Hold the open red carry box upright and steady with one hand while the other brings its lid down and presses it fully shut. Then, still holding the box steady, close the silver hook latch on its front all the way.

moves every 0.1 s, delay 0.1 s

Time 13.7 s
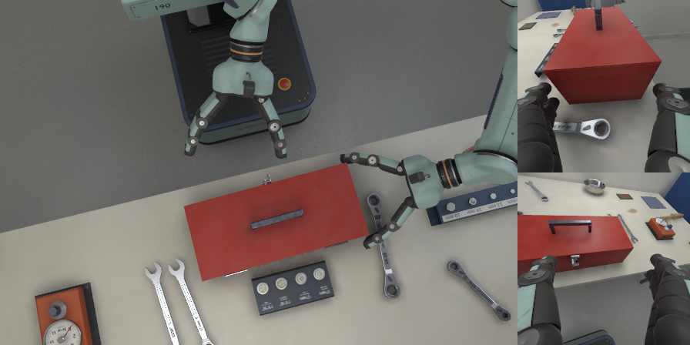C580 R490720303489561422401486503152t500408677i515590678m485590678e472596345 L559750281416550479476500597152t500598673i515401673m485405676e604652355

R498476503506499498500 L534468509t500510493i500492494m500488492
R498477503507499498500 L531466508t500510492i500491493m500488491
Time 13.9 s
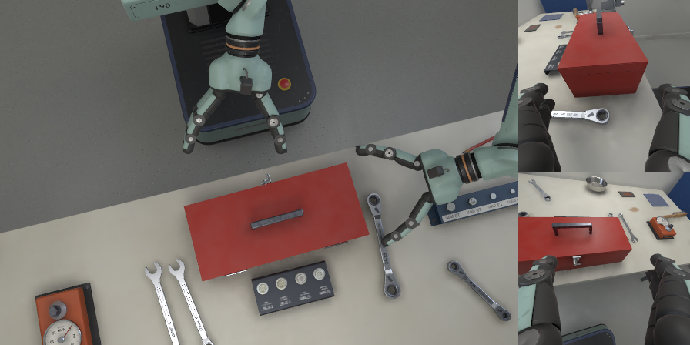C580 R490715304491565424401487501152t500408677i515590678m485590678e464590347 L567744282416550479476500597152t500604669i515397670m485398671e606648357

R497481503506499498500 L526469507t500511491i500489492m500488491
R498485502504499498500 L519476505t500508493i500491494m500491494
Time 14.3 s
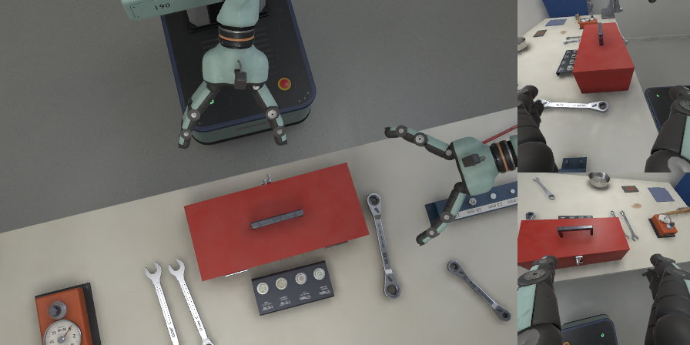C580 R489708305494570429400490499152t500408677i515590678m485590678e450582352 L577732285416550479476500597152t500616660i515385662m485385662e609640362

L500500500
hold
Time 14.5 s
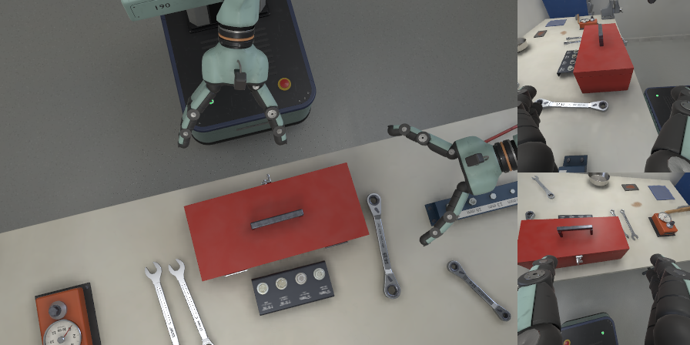C580 R489707305494571430400490499152t500408677i515590678m485590678e449581353 L577732285416550479476500597152t500617659i515384662m485384662e609640363

hold
hold
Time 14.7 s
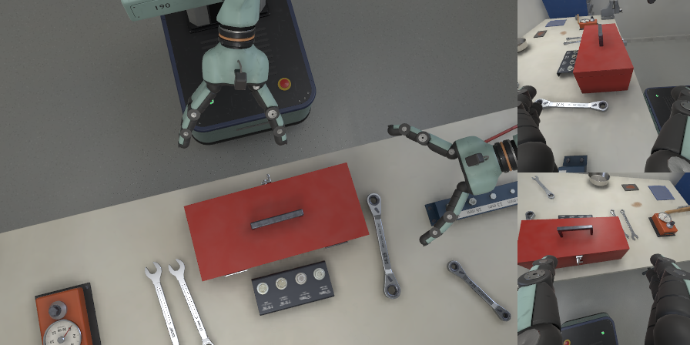C580 R489707305494571430400490499152t500408677i515590678m485590678e449581353 L577732285416550479476500597152t500617659i515384662m485384661e609640363

hold
hold
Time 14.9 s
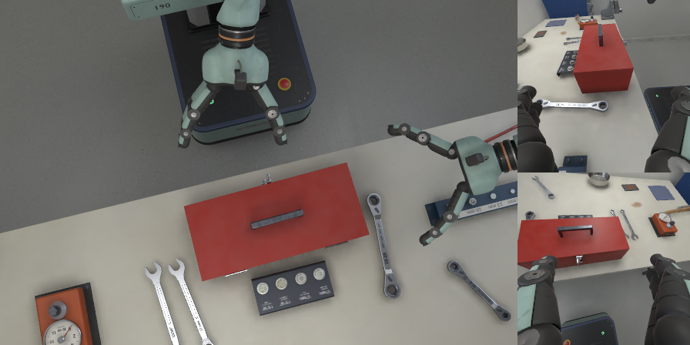C580 R489707305494571430400490499152t500408677i515590678m485590678e449581353 L577732285416550479476500597152t500617659i515384662m485384661e609640363

hold
hold
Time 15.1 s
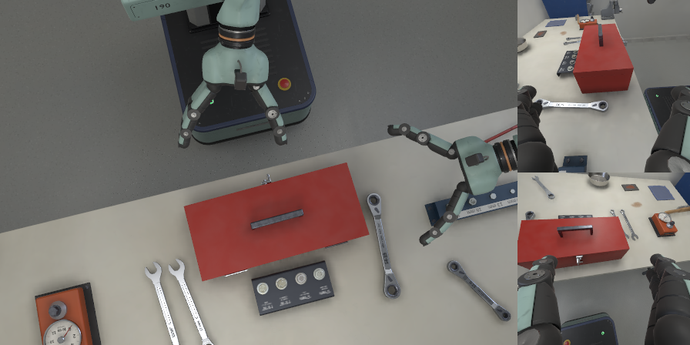C580 R489707305494571430400490499152t500408677i515590678m485590678e449581353 L577732285416550479476500597152t500617659i515384662m485384661e609640363

hold
hold
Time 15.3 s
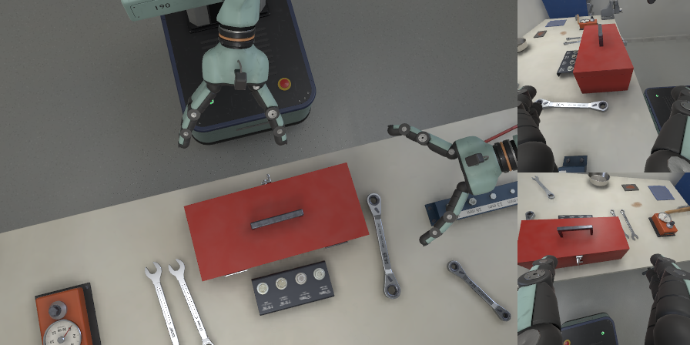C580 R489707305494571430400490499152t500408677i515590678m485590678e449581353 L577732285416550479476500597152t500617659i515384662m485384661e609640363

done
